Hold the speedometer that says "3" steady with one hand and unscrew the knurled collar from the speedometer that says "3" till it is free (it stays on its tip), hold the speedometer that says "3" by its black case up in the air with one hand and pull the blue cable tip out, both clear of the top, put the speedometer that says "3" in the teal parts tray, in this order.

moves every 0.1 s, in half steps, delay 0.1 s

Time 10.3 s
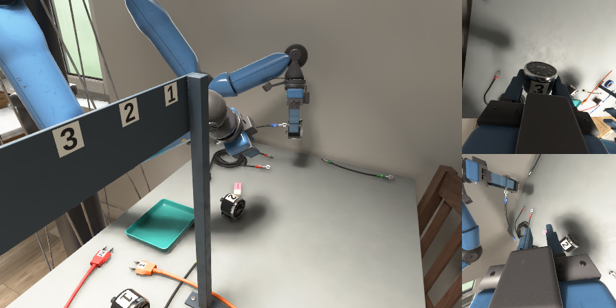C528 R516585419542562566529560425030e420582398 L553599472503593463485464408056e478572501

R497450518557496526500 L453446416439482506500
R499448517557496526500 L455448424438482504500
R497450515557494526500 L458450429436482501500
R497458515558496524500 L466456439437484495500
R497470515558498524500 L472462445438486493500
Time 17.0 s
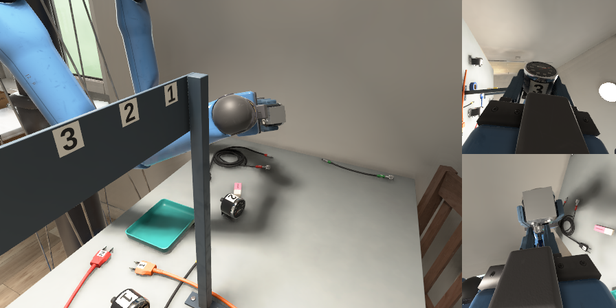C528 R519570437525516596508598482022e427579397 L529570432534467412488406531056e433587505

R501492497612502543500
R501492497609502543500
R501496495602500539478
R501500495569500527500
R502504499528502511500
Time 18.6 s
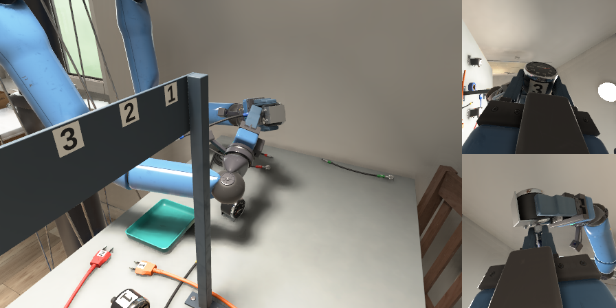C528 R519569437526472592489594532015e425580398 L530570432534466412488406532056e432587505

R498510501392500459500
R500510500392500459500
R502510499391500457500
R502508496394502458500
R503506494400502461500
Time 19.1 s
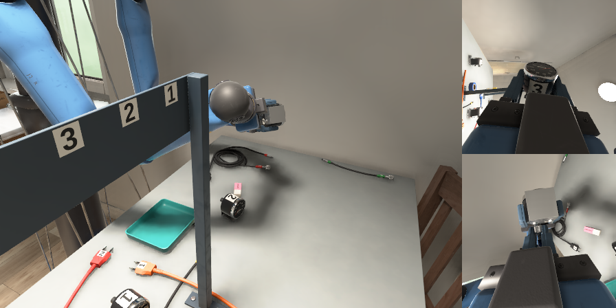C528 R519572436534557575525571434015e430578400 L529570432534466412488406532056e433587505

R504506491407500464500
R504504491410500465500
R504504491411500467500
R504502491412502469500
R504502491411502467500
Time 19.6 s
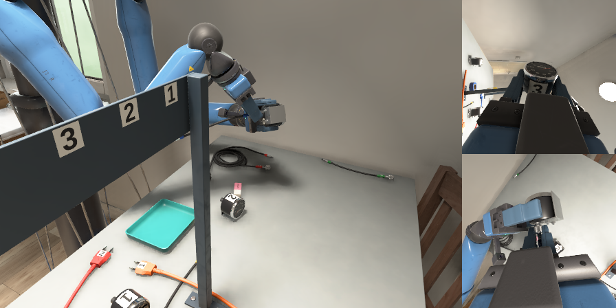C528 R520572434558581509534486407015e428579414 L530570432533466412488406531056e433587505

R504500491410500465500
R503498489408500466500
R503496489404502464500
R503496494420500471510
R502498499459500485507
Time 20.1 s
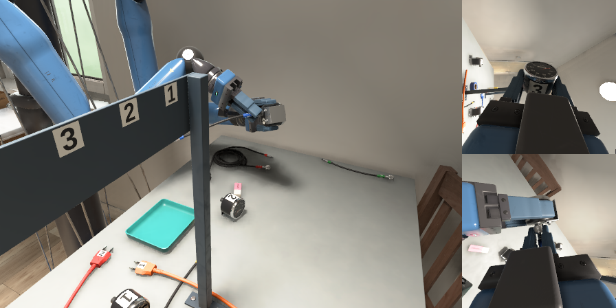C528 R520571432579540453517413453015e414583420 L529570432533467412488406531056e433587505

hold
hold
hold
hold
R500502500518500508500
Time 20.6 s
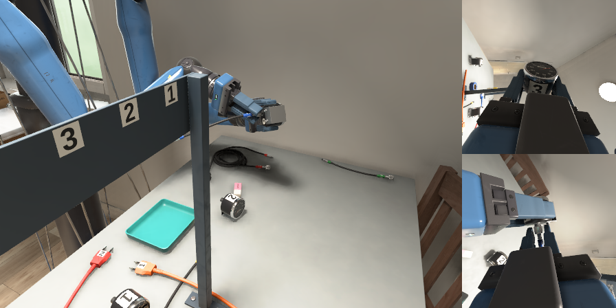C528 R520571432579537451515411457022e414583420 L529570432534466412488406531056e433587505

R498506501560500523500
R499506505589498533500
R499506505593498536500
R499506505591500537500
R497502506590500535500
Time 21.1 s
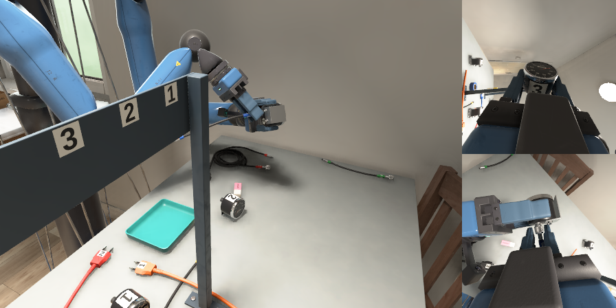C528 R520573433566575490532461414022e423580418 L529570432534467412488406531056e433587505

R495500508590500535500
R495498508590498535500
R495496508592498534500
R497496506593500536500
R497496506600500539500
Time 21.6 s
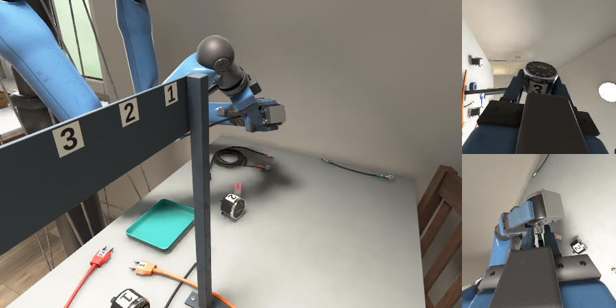C528 R519572436538567564529557423022e431578402 L529570432534467412488406531056e433587505

R497494506608498541500
R496492505611498542500
R498488501612500543500
R500488500612502543500
R499492498611502542500
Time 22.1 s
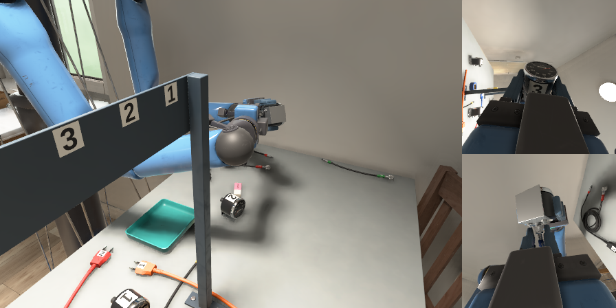C528 R519569437525488596495599514022e426580397 L530570432534467412488406531056e433587505

R501494497608500541500
R501496495605500540478
R501500495570502528500
R502504499528502511500
hold
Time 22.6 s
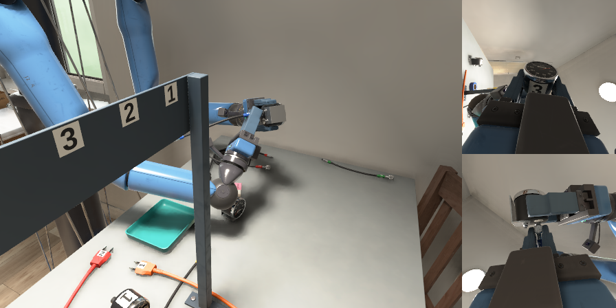C528 R519568436536435567473561574015e422582402 L530570432534467412488406531056e433587505

R500500500497500499500
R498502504464500486500
R497504506422500470500
R497506506398500461500
R498508504394502458500
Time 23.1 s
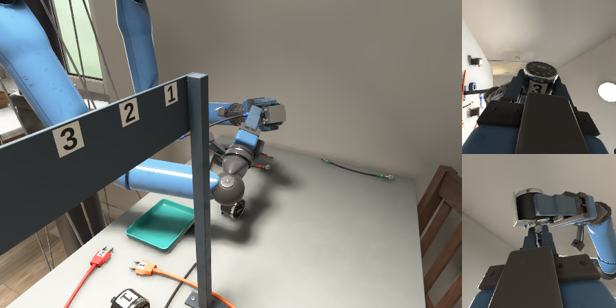C528 R519569436527469591487593535015e425580398 L530570432534466412488406532056e432587505

R499510503394502458500
R498510501392500459500
R500510500392500459500
R502510496392500459500
R503508494398500461500
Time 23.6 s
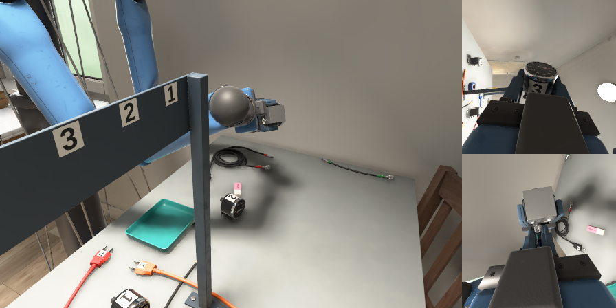C528 R519572436533555577524574437015e430578400 L529570432534466412489406532056e433587505

R504506491404500464500
R504504491411502467500
R504504491412502469500
R504502491412500469500
R504502491411500467500
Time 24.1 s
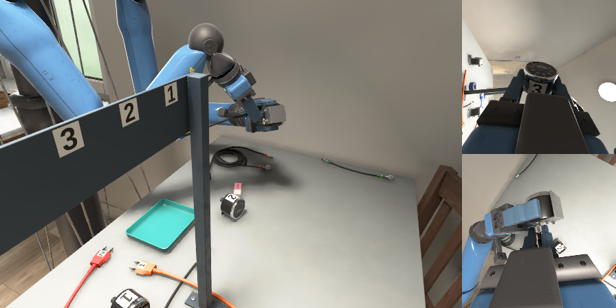C528 R520572434557581512535489407015e429579413 L530570432533466412488406532056e433587505

R504500491411502467500
R503498489410502465500
R503496489404500464500
R502496492416500468510
R502498496453500484507
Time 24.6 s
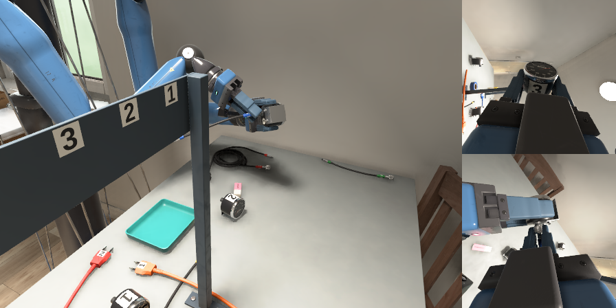C528 R520571432579542454517414451015e414583420 L529570432533467412488406531056e433587505

R503500498485500495500
hold
hold
hold
hold
hold
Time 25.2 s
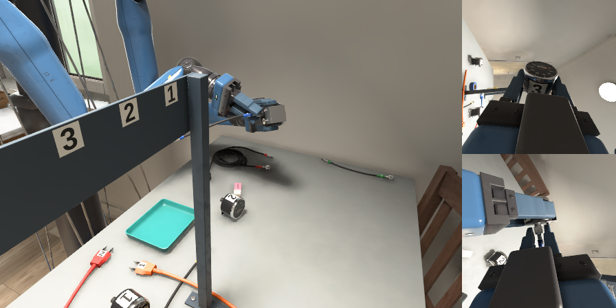C528 R520571432579537452515411457022e414583420 L529570432534466412488406531056e433587505

hold
R498506501542500517500
R498510504584500532500
R497506506596500536500
R497504506593500536500
R497502506592498534500
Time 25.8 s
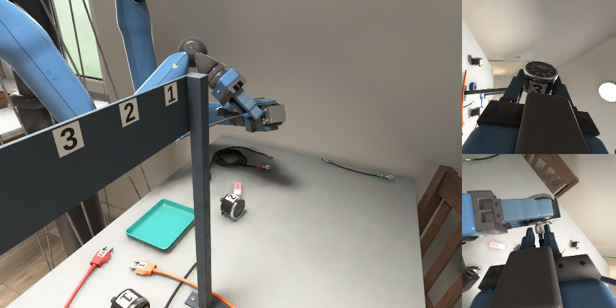C528 R520573433569569478529446421022e421581419 L529570432534466412488406531056e433587505

R495500508590498535500
R495498508590498535500
R495498508590498535500
R497496506590500535500
R497494506596500536500
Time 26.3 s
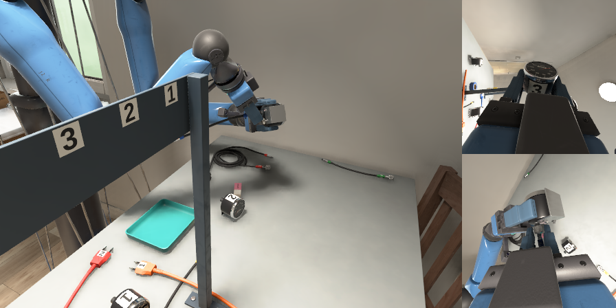C528 R519573435544577546533534412022e431578406 L529570432534467412488406531056e433587505

R497494506605498540500
R496492505611500542500
R497490502612500543500
R500490500612500543500
R502490499611502542500
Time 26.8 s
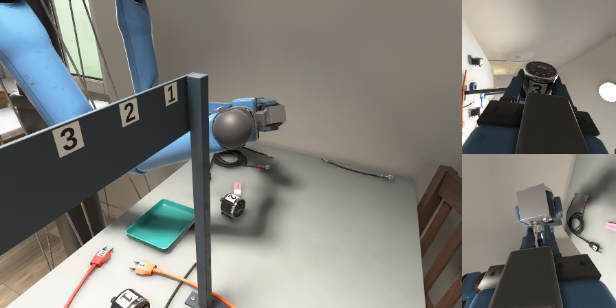C528 R518570437524505597502600495022e426580397 L529570432534467412488406531056e433587505

R501492497611502542500
R500494496608500541500
R501500495585500533478
R502504496543502518500
hold
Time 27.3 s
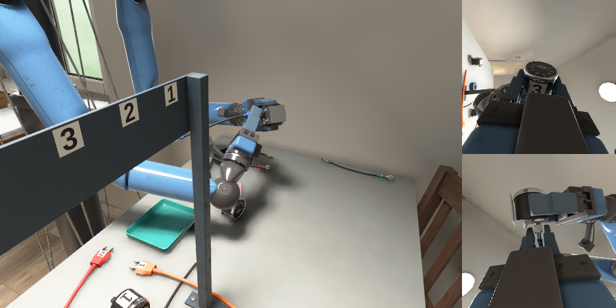C528 R519568436536435568473562574022e422582402 L529570432534466412488406531056e433587505

hold
hold
hold
R498500504479500492500
R497500506439500476500
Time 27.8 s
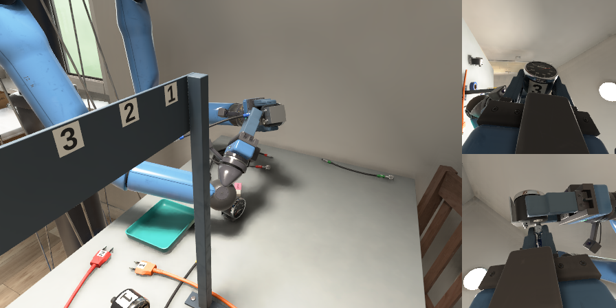C528 R519569435536436567473562574015e422582402 L529570432533466412488406531056e433587505

R497504506407500464500
R496508505395500460500
R498510504394500458500
R498512504391500457500
R499512503392500459500
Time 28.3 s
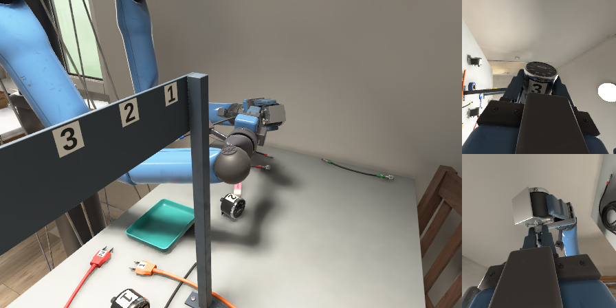C528 R519571436526507596503600492015e427579397 L529570432534466412488406532056e432587505

R500510500392500459500
R502510496393500461500
R503508494402500465500
R502508492408500466500
R502508492409500468500
